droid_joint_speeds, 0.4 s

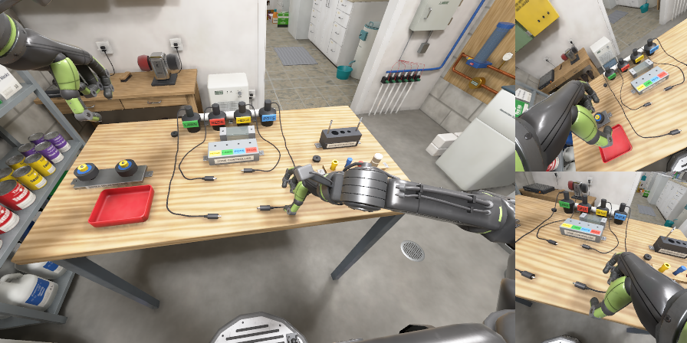R joints 53 61 -66 139 38 -66 93, 401 -120 61, 4 47 -88, 100 -10 0, 36, tips 16 11 116, 16 79 111, 6 43 74, -10 40 67, -21 39 60. L joints 105 57 -70 107 85 -88 51, 481 226 300, -1 -15 -99, -100 4 0, 34, tips 16 -11 116, 16 -76 108, 6 -44 74, -10 -40 66, -21 -39 60. Torso joints 396. Base. Camera 101 -10 504, 67 -9 -74, -13 -99 0

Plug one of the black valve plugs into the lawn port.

[-0.10, -0.06, -0.06, -0.05, -0.16, 0.04, 0.03, 0.82, 0.002, 0.023, -0.006, 0.002, -0.014, 0.000, 0.000, 0.000, 0.000, 0.000, 0.000, 0.000, 0.000, 0.000, 0.000, -0.40, 0.25, -0.09, 0.64, -0.17, 0.53, 0.46, 0.84, 0.004, -0.027, -0.007, 0.003, 0.018, -0.005, 0.000, 0.000, 0.000, 0.000, 0.000, 0.000, 0.000, 0.000, 0.000, -0.001, 0.000, 0.000, 0.000]
